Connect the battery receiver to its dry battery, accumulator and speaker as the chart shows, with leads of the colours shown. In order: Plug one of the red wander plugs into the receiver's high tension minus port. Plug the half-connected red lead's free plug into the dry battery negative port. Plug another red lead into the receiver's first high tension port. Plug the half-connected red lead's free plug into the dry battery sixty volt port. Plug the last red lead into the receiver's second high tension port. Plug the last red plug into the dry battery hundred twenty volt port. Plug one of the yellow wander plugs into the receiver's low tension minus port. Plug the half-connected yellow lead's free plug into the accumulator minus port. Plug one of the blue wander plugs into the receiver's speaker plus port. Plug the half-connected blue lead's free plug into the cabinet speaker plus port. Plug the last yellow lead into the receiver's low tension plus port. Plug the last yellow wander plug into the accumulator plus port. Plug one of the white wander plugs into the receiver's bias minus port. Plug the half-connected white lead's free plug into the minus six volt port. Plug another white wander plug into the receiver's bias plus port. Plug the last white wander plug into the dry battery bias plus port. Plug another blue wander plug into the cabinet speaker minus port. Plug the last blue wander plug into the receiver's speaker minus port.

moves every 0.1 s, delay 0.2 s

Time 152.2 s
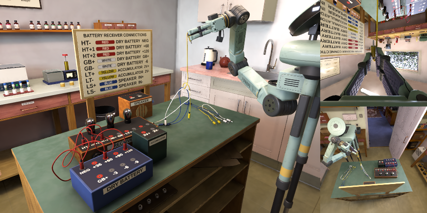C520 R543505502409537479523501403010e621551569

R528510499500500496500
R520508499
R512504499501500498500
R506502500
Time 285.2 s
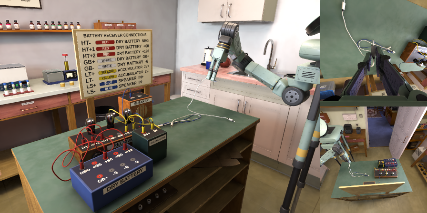C520 R568556520470595490445474420010e631547588

B498516500
B498519500
B498523500
B498526501
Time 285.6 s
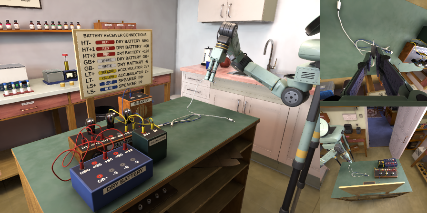C520 R564556514470595490445474420010e626547582

B497529501
B497531500
B497534500
B497537500
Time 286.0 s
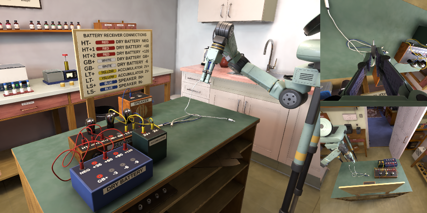C520 R556556506470595490445475420010e618547573

B496538501
B496540501
R501500500 B496542500
B496543500
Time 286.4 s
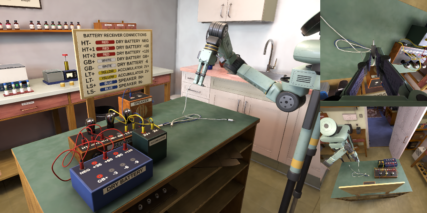C520 R546556494470595490445474420010e607547560

B496543500
B496543501
B495545501
B495544500
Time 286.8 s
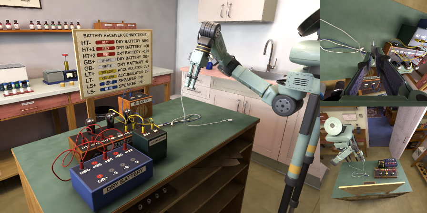C520 R533556479470595490445475420010e594547546

B496544500
B496542500
B496542501
B496541501
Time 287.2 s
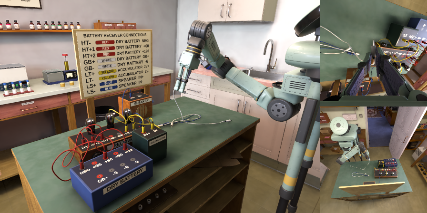C520 R521556464470595490445475420010e581547531

B496538500
B497536500
B497534500
B497531501
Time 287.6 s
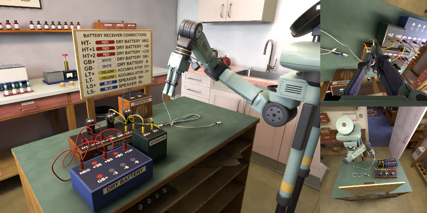C520 R509556451470595490445475420010e570547518

B497529500
B497526500
B498522500
B498519500
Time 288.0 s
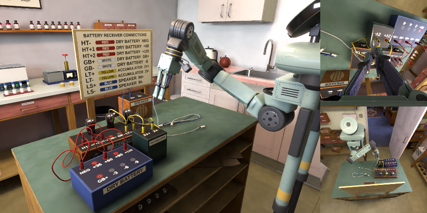C520 R499556439470595490446475420010e561547508

B499516500
B499512500
B499509501
hold
